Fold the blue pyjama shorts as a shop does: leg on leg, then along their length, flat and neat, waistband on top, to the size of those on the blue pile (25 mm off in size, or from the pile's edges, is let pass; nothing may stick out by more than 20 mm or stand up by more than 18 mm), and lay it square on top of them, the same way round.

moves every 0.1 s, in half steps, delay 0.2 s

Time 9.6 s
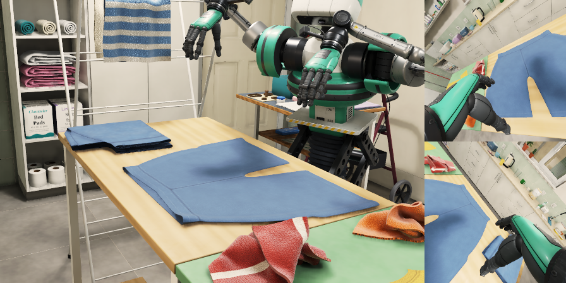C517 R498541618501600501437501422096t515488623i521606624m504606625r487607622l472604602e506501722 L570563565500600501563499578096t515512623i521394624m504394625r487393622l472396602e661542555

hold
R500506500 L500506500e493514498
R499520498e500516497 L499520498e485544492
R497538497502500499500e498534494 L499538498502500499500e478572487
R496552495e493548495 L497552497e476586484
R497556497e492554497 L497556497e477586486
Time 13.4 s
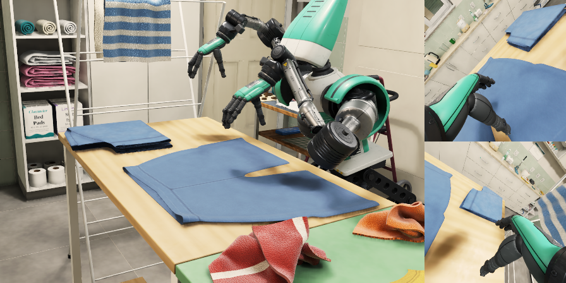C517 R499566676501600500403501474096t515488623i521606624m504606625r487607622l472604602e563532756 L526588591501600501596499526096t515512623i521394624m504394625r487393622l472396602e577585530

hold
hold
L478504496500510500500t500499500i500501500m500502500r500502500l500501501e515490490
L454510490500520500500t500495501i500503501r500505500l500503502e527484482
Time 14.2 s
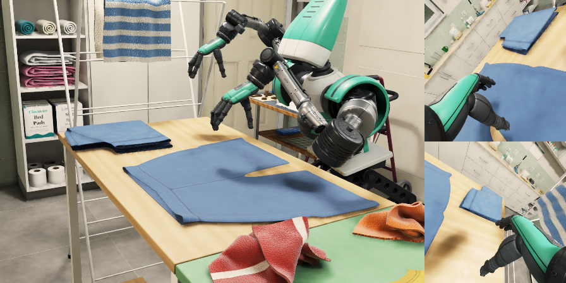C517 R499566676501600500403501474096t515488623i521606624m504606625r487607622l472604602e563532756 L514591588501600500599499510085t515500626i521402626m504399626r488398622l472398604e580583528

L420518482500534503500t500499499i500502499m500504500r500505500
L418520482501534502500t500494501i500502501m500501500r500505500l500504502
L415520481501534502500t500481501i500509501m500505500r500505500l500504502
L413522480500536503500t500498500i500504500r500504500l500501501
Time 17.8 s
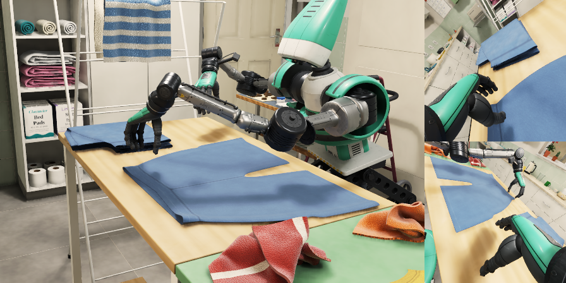C517 R507596661518598489476494403096t515488623i521606624m504606625r487607622l472604602e538588756 L456605575500600500575500433052t515487624i521420625m504419625r488419622l472417609e551582554

R561518418500438518500e443500435
R557518432502446517500e452494439
R549516447503454516500e461490446
R541514459503462513500e470488457
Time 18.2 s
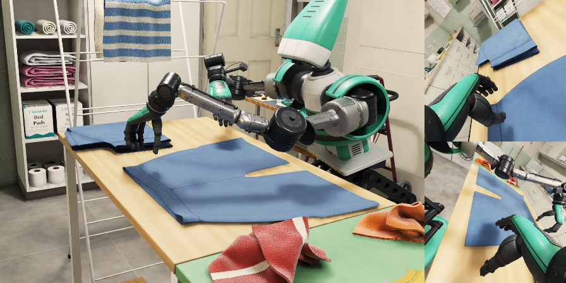C517 R519600643508600497522495403096t515488623i521606624m504606625r487607622l472604602e524589742 L456605575500600500575500433052t515487624i521420625m504419625r488419622l472417609e551582554

R530510471502472509500e480488467
R520506483501482507500e487492479
R510502494
R504500499500498500500
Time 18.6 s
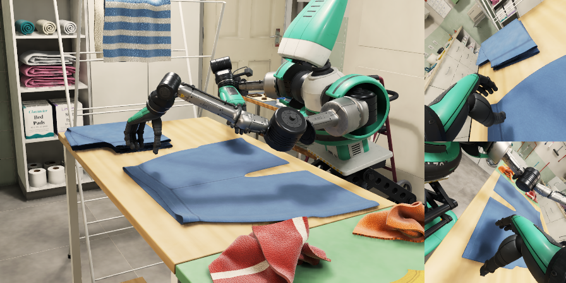C517 R525603637500600500544500410096t515488623i521606624m504606625r487607622l472604602e519586734 L456605575500600500575500433052t515487624i521420625m504419625r488419622l472417609e551582554

hold
hold
hold
R500502500t500501500i500499500r500497500l500498501 L503500497
R500506503t500509502i500496501m500497500r500494500l500496502 L506502495t500499500
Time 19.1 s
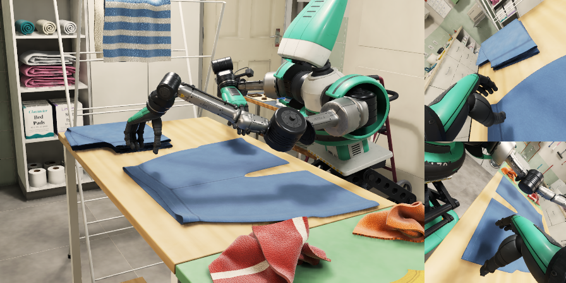C517 R525603637500600500545500410096t515488623i521606624m504606625r487607622l472604602e519587734 L456605575500600500575500433052t515487624i521420625m504419625r488419622l472417609e551582554

R501508504500498500500t500502501i500499501m500498500r500498500l500499500 L508504493r500501500
R501508504t500505501i500495501m500493500r500495500l500497502 L508504493
R501508504t500505500i500493500m500495500r500495500l500496503 L506504495i500501500m500501500
R501508504i500493500m500493500r500493500l500494503 L506506495m500499500r500501500l500501500
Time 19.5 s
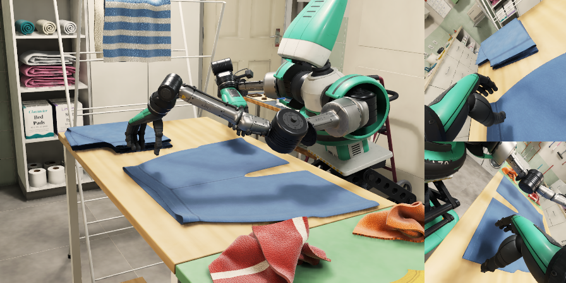C517 R525604637500600500545500411096t515492624i521603625m504603625r488602622l472602604e520587734 L457606574500600500575500433052t515487624i521420625m504419625r488419622l472417609e552583552

R501510504500498500500t500504500i500493499m500495500r500495500l501493503 L506506495t500495500i500503500m500501500
R501510502t500506500i500498499m500493500r500493500l501494503 L506506492t500499500i500501500m500501500l500501500
R501510502500498500500t500505500i500496500m500489500r500495500l500493503 L505506493t500495500i500502500
R501510502t500506500i500493500m500493500r500494500l500492502 L505508496t500501500i500500501m500502500r500501500l500501500
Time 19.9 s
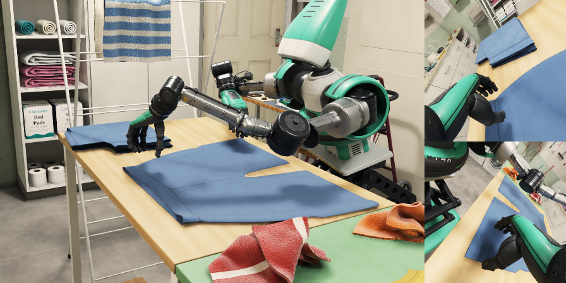C517 R526607638500600500546500411079t515500625i521593625m504595625r488594622l472594607e520588735 L458607572500600500575500433048t515484624i521422625m504420625r488420622l472418609e553584551

R500512503t500510500i500489500m500491500r500495500l500495501 L504508499i500500501m500501500
R500510503500498500500t500511500i500494500m500495500r500493500l500497500 L503508500i500499500
R501510502t500509500i500495500m500495500l500497500 L502508499
R501510502t500503500i500495500m500495500r500495500l500496500 L500508500
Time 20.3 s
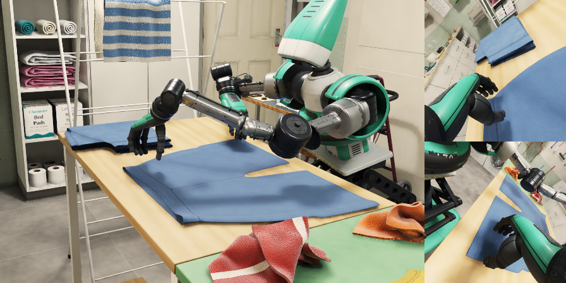C517 R525609638500600500547500412059t515510625i521583625m504584625r488587622l472586610e521589736 L459609572500600500575500433048t515484624i521422626m504421625r488421622l472419609e554586550

R501510502i500499500m500499500r500495500l500496500 L500508500e505500496
R500510500t500511499i500494500m500496500 L500510500e506500495
R500508500t500501500i500499500m500498500r500498500l500500499 L502508499500498500500
R500508500t500506499i500495499m500497499r500499500 L501508502
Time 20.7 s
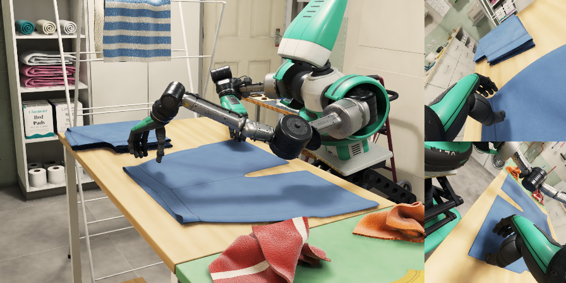C517 R526611639500600500547500412050t515515625i521580625m504581625r488580622l472581610e522590737 L459611572500600500575500433048t515485624i521421625m504421625r488421622l472419609e555586549

R500508500t500496500i500501500m500499500 L500506500
R500506500 L500506500
R500504500
Rl500499501
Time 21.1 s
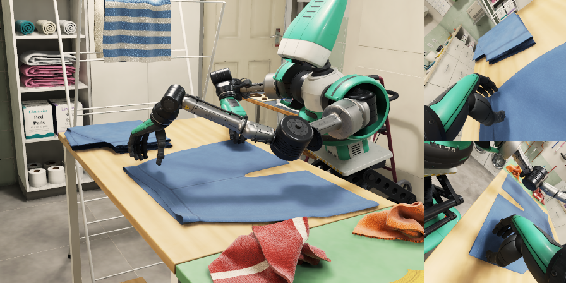C517 R525613638500600500547500412046t515517624i521578625m504578625r488580622l472582609e522591737 L459613572500600500575500434048t515485624i521421625m504421625r488421622l472419609e555587549

hold
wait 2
L501500502
R503500500 L501502502
R503504500 L500504500
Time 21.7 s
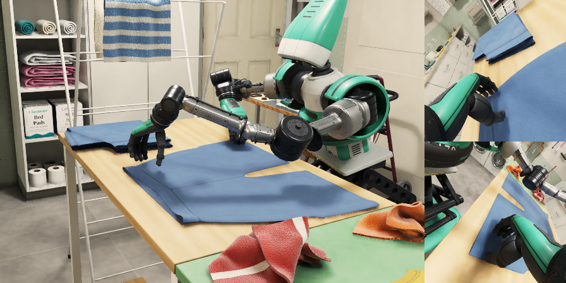C517 R525613638500600500547500412048t515516624i521579625m504578625r488579622l472581610e522591737 L459613572500600500575500434048t515485624i521421625m504421625r488421622l472419609e555587549

R500506500 L500506500
R500504500 L500506500
R500504500 L500504500
R500504500 L500504500
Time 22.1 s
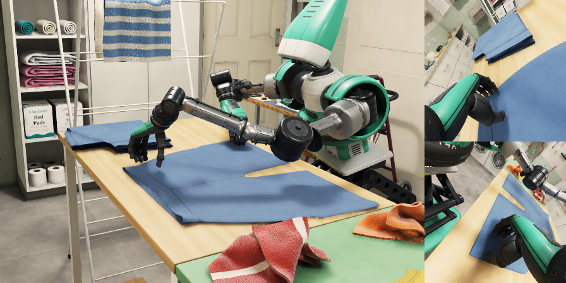C517 R526614638500600500547500412048t515516624i521579625m504578625r488579622l472581610e522591737 L459614572500600500575500434048t515485624i521421625m504421625r488421622l472419609e555588549

R500506500 L501506502
L501506502
R501502502
hold
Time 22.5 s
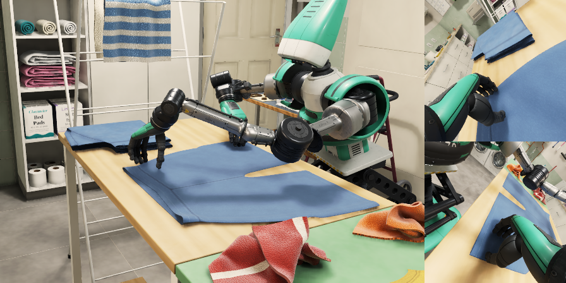C517 R526615638501600500547500412048t515515624i521579625m504578625r488579622l472581610e522592737 L459616572500600500575500434048t515485624i521421625m504421625r488421622l472419609e555588549

R500502500
Rt500499500
hold
Rm500501500 L500502500
R500504500 L500506500
L500506500
R500504500 L500506500
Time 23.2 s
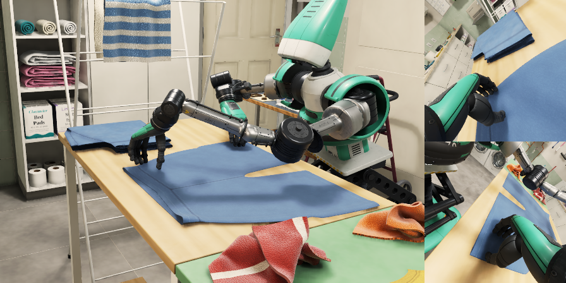C517 R526615638500600500547500412048t515515624i521579625m504579625r488579622l472581610e522592737 L459616572500600500575500434048t515485624i521421625m504421625r488421622l472419609e555589549

R500506500i501500500 L500506500
L500506500
L499508498
R500504500t500499501 Li500501500
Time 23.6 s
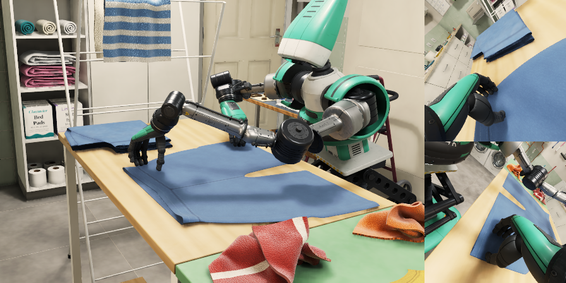C517 R526615638500600500547500412048t515515624i521578625m504578625r488579622l472581610e522592737 L459617572500600500575500434048t515485624i521421625m504421625r488421622l472419609e556589549

Rm499501501 L502508499
R500506500 Lm499500501
L499508498502500499500
L499508498
hold
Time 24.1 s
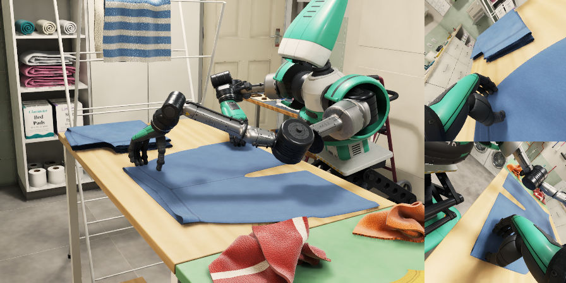C517 R526615638500600500547500412048t515515625i521578625m504578625r488579622l472581610e522592737 L459617572499600500575501434048t515485624i521421625m504422625r488421622l472419609e555589549

Li501500500
Rt501498500m500502501
Ri499500500 Lm500499500
Rt501501499i500498500m501499500r500498500l500499500 Lt500498500i500502500m500501500r500502500l500502500
R499506498t501507499i500497500r500493500l500494500 L502508499t500492500i500504500m500502500r500507500l500506500
R500504497500500500500t501515497i500493499m500496499 L503508497t501482497i499509499m500505499
R502504496t502527494i499487498m500493499 L503508495t503470492i499515497m500509498l500505500
R502506496t503534489i499480496m500489498r500497500l500497500 Lt504464488i499519496m500512498r500504500l500504500
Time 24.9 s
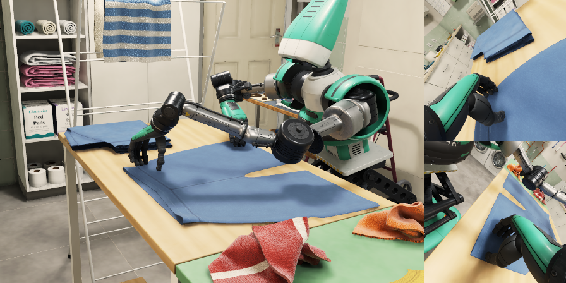C517 R526615638500600500547500412044t515518624i521577625m504577625r488575622l472577610e522592737 L459617572500600500575501434044t515483624i521424625m504423625r488425622l472423609e556589549

Ri499483496m500490498r500496500l500495500 L503508497t502475491m500510498r500505500l500506500
R502504499t501511497i500489498m500492499r500493500l500493500 L505506496t500494499i500508499m500506500r500507500l500507500
R503504497t500498502i500494499m500496500r500492500l500493500 L505506496t499505504i500504500r500508500l500508500
R503504497t499495504i500496500m500498501l500495500 L505506496t498507504i500503500m500501501
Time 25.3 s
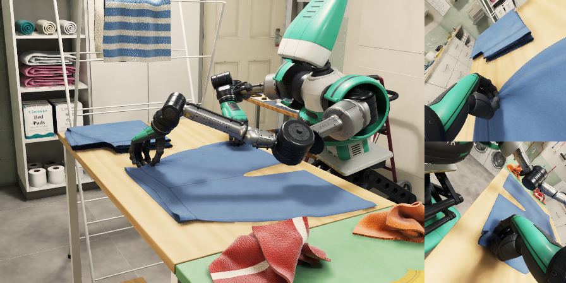C517 R526616637500600499547499412002t517548616i520563623m504566623r488570622l472572610e522592737 L460618571500600501575501434000t518452616i520438623m504435623r488431622l472429609e556590548

R503504497t499491504i500499500m500501501r500498500l500498500 L505508496t498510504i500500501m500499501r500502500l500501500
R503506497t499487505i501502502m500502502r500502500l500501500 L503510495t499513504i500496501m500498501r500498500l500498500
R503506497t499485505i501505502m500503502r500503500l500503500 L503510495t499514504i501494502m500497502r500496500l500496500
R502506496t499489504i501504502m500501502r500501500l500501499 L505510493499500498500t499508503r500499500l500499500
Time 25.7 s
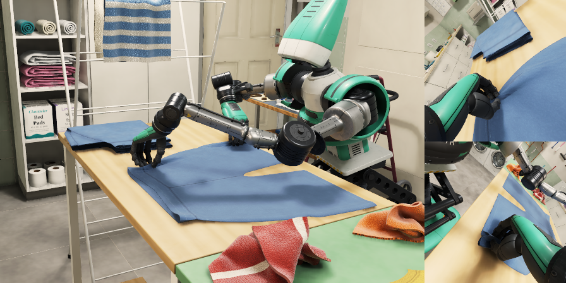C517 R526616637500600499547499412006t516542620i520561623m504563623r488564622l472566610e522592736 L460617571499600501575501434007t516460621i520439624m504437624r488437622l472435609e557590548

R502506496t499491502 Lr500502500l500502500
R502508496t500496502i500500501m500499501r500497500l500497500 L503512495t500495499i500501500m500501500r500505500l500505500
R502508496t500502500i500499500r500494500l500494500 L505512496t501484495i500508498m500505499
R500506497t501512497i500495499m500498499 L505512496t503474489i499514495m500508497
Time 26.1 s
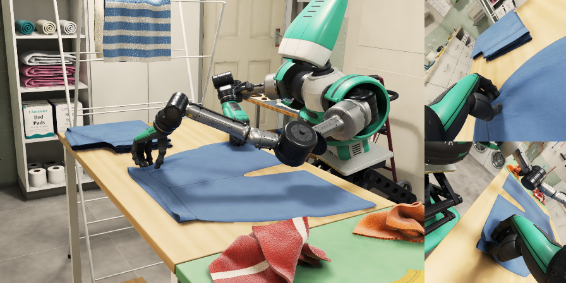C517 R527615636500600499547499412016t515533624i521563625m504564625r488565622l472567609e521592735 L461617570499600500575501434017t515467623i521436625m504434625r488436622l472434609e557590547

R502506496t503524491i500489496m500494497r500495500l501495500 L503510495t504472486i499516494m500508497
Rt504530486i499485494m500492497 L505508493t503479489i499514495m500507498r500502500l500502500
R502504496t504526487i499485494m500493498 L505508493
R502504496t504525487i499485494m501493498r500499500l500499500 L505508493t503479489i500516495r500503500l500502500
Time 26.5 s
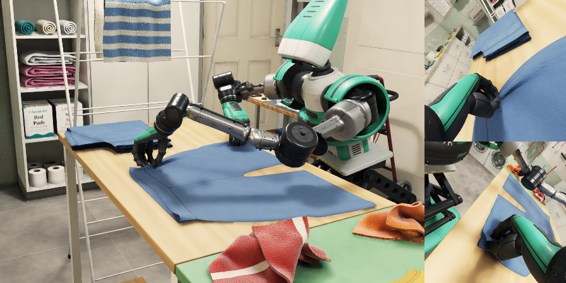C517 R527616635500600500547500412002t515543621i521559624m504560624r488559622l472561609e521593735 L461618570499600501575501434000t516454620i521440623m504440623r488439622l472437609e558591546

R503504495i500484494r500498500l500499500 Lt503478488i500517494m501507497l500502500
R503506495t504525486i500483493m501492497l500498500 L505510493t503477488r500503500l500502500
Ri499482493m500492497r500498500l500498500 L505510493i499517493m501508497l501502500
R502506496t504526486r500498500l500498500 L505510493t503477487i498518493
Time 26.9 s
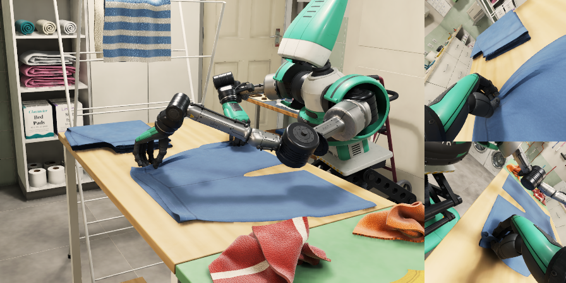C517 R528616635500600499547499412000t516545621i521559624m505559624r488557622l473559609e521593734 L462617569499600501575501434000t516454620i522440624m504441624r488442622l472440609e559591546

Rm500492497 Lt503477487r500502500l500501500
R500506497i499482493m500491497l500499500 Ll500501500
Rt504527485r500499500l500499500 Lm500508497
Ri500481492 Lt504476487i500519493l500501500
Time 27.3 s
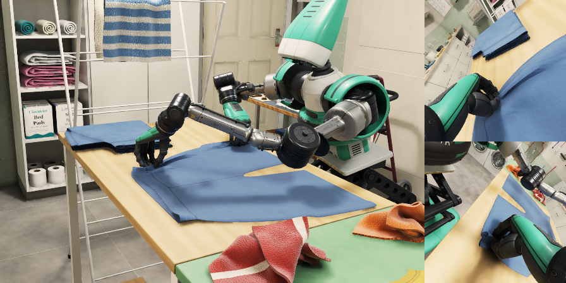C517 R528615634500600499547499412000t515544621i520559625m504558624r488555622l472557609e520593734 L463617569499600501575501434000t516454620i520440624m504441624r488444622l472442609e559591546

Rm501491496r500498500l500499500
Lm500509497r500502499l500501500
Lt503475486i499520492
Rt504528485 Ll500501500
Lm501509496
R502504499 L503510497
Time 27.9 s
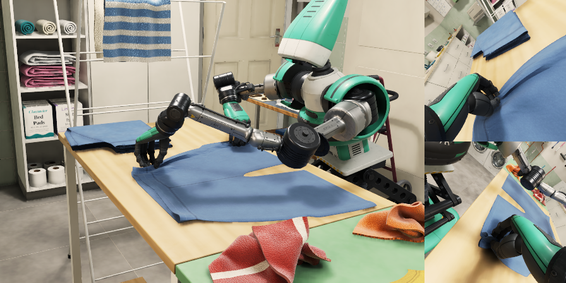C517 R528615634500600499547499412000t516545622i522559625m504558625r488554622l472556609e520593733 L462617569499600501575501434000t517454621i522440625m504442625r488445622l472444609e559591546

R505490496l500499500 L502504496
R506476492i497480492m500490496 L503496495497502497500
R508464488500498500500 L505488493r500501500
R508458485 L505480493499502498500
R510456484503498500500t505528484i502479491r500499499 L505476493500502500500l500501500
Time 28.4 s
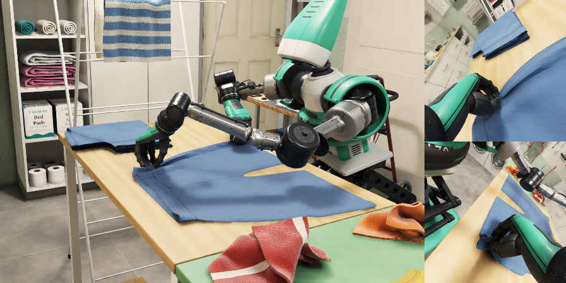C517 R529611633500600500547500412000t515545622i518559625m503558625r488554622l472555609e519591731 L463616568500600500574500433000t517454621i522440625m504442625r488445622l472444609e559590545

R510456481 L505476493500504500500
R511456480l500499500 L506478492500504500500r500501500
R514456477i498478491m501490496r500499500 L506476492501506502500m500510496
R515456474 L505474490503506503500
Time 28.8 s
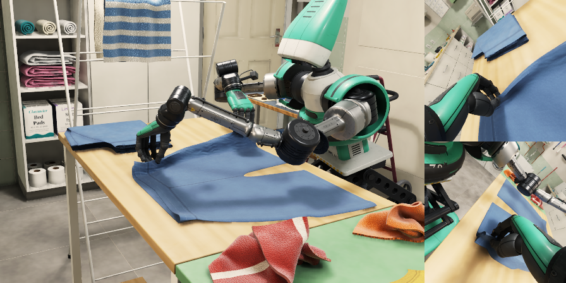C517 R531602629500600501548501412000t518546622i523560626m503556624r488553621l472555609e515587724 L464611566500600500573500431000t517454621i522440625m504442625r488445622l472445609e558588545

R515458471 L506474489504506502500t503474485i498520492
R518458469t501528484r500499500l500499500e488472465 L508476488504508502500
R519458467e488470462 L508476488503508503500r500501500
R519460467m501492496e490472461 L508476488503506503500i496520492
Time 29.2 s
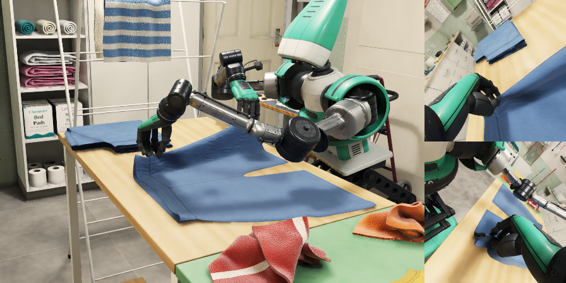C517 R534593623500600501548501412000t519547621i526559626m503555624r488552621l472554609e512582716 L465606564499600502569502428000t518454621i524441625m504443625r488446622l472445609e558586545

R519462467499500498500i494478490 L508478488501506502500t502473485
R519464464 L505478488501506502500
R522468465 L506478489503506503500i500521491m501509496l500501500
R521470466i489480492m501491496 L506480489503506503500i501522491r500501500
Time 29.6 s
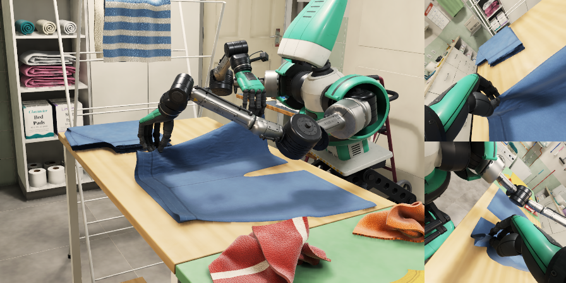C517 R538585616500600501548500412000t520547622i531558626m504555625r488551621l472553609e510577707 L466601561497600504566505425000t516454621i519440626m503443625r488447622l472445609e558583544

R521472466 L508482488501506502500m501510496
R519476467i492479491r500499500 L506482489503504500500t502473484l500501500
R516480470i498475489 L505484490501504502500i491517493m501511495r500501500
R511488482 L505490493t502473484l500501500
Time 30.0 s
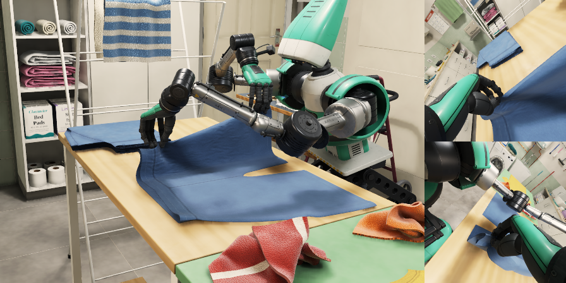C517 R542579608500600501548501412000t518549621i522561627m504555625r488551621l472553609e510572698 L468597559496600506563507422000t518453621i530445624m504443625r488448622l472446609e558582544

Ri492477490l500499500
R500498500 Li493518492r500501500
Ri497475489 Li494519491
Lt505474485
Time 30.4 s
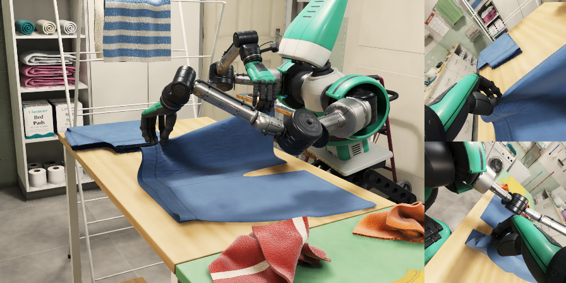C517 R543577606500600501548500412000t517549621i516562627m504554625r488551622l472552609e510570696 L468596558495600506562507422000t514452621i524443626m504443625r488449622l472447609e558581544

Li498521490
hold
Li495520491
Li491515493
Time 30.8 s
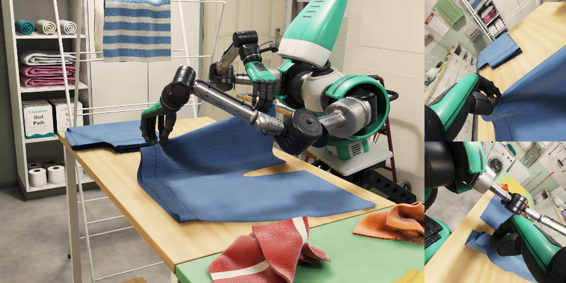C517 R543577606500600501548500412000t518549621i517562627m504553624r488551622l472552609e510570696 L468596558495600506562507422000t515451621i529446624m504442626r488449622l472447609e558581544

hold
hold
Li495518492
hold
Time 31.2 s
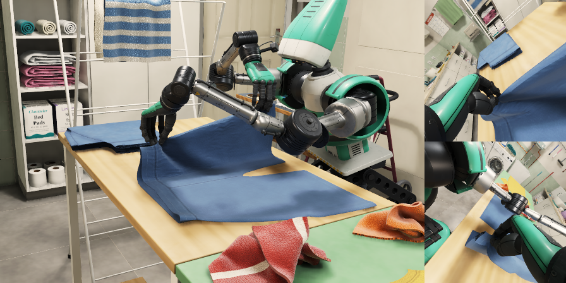C517 R543577606500600501548500412000t518549621i517562627m504553624r488551622l472552609e510570696 L468596558496600506562507422000t513450620i524445625m504442626r488449622l472447609e558581544

hold
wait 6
B499504499
B497512498
B494523496
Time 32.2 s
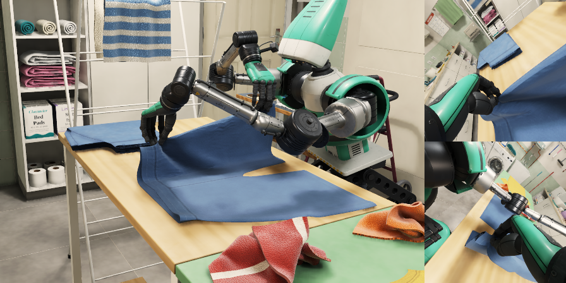C517 R543577606500600500548500412000t518549621i517562627m504553624r488551622l472552609e510571695 L468596558496600506562507422000t513450620i524445625m504442626r488449622l472447609e559581544

B491532495
B489540494
B487546493
B486551492
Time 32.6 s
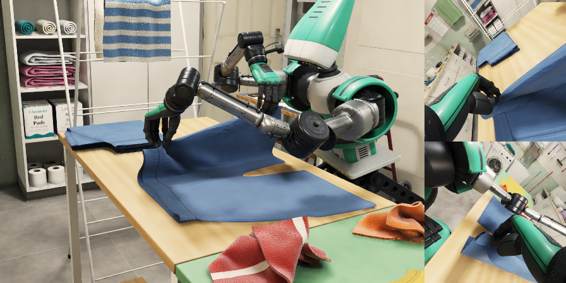C517 R549577596500600500547500412000t518549621i517562627m504553624r488551622l472552609e517571686 L473596549496600506561507421000t513450620i524445625m504442626r488449622l472447609e564581533

B486554491
B486555491
B486554491
B486550492
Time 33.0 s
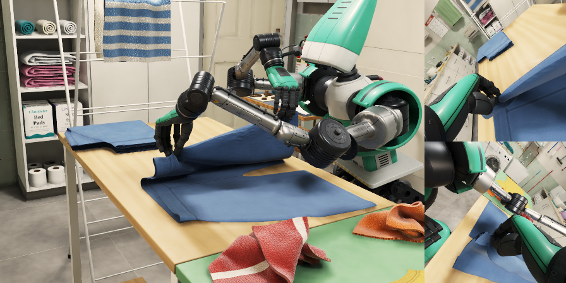C517 R559577577500600501545500411000t518549621i517562627m504553624r488551622l472552609e530571668 L482596533496600506559507419000t513450620i524445625m504442626r488449622l472447609e572581515

B487546493
B489540494
B491532495
B494523496
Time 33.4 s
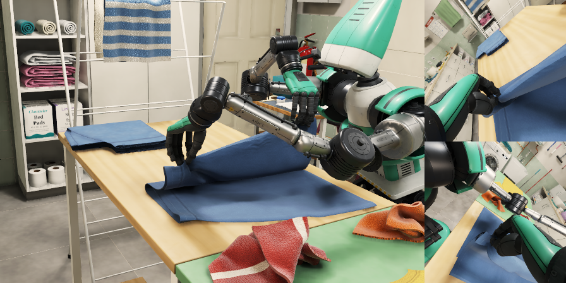C517 R568577560500600501543501410000t518549621i517562627m504553624r488551622l472552609e541570652 L490596518496600506557508418000t513450620i524445625m504442626r488449622l472447609e579581498

L498500504500500500500 B497513498
hold
hold
L498498504
